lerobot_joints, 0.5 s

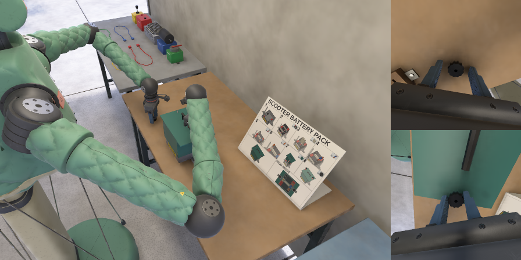R joints 59 45 -68 121 -109 99 -45, 636 -148 176, 0 0 -100, 90 43 0, 31. L joints 68 58 -99 124 -117 74 32, 561 241 17, 0 0 -100, -63 -77 0, 54. Torso joints 810. Base. Camera 223 -990 1018, 33 68 -66, 90 -44 -1
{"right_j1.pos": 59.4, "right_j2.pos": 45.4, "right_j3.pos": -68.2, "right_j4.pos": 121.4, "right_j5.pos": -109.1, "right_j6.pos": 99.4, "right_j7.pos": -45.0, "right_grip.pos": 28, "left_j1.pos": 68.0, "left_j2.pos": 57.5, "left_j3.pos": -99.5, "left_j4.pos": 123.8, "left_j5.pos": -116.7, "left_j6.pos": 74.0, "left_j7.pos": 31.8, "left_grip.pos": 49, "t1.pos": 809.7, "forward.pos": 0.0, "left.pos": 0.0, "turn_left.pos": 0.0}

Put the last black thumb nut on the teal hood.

{"right_j1.pos": 59.4, "right_j2.pos": 45.4, "right_j3.pos": -68.3, "right_j4.pos": 121.4, "right_j5.pos": -109.0, "right_j6.pos": 99.5, "right_j7.pos": -45.0, "right_grip.pos": 0, "left_j1.pos": 68.0, "left_j2.pos": 57.5, "left_j3.pos": -99.4, "left_j4.pos": 123.7, "left_j5.pos": -116.5, "left_j6.pos": 73.9, "left_j7.pos": 32.0, "left_grip.pos": 12, "t1.pos": 809.7, "forward.pos": 0.0, "left.pos": 0.0, "turn_left.pos": 0.0}
